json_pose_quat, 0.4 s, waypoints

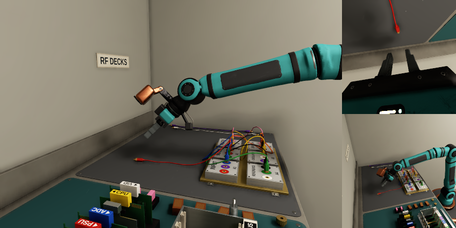R 880 28 113, 70 14 -70, -20 98 0, 32. Base. Camera 520 740 342, 35 -92 -19, -93 -35 -1
{"arm": {"position": [0.880, 0.028, 0.113], "rotation": [0.383, -0.094, 0.918, 0.039], "gripper": 0.032}, "base": [0.000, 0.000, 0.000]}

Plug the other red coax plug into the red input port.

{"arm": {"position": [0.907, 0.040, 0.035], "rotation": [0.442, -0.104, 0.889, 0.052]}}
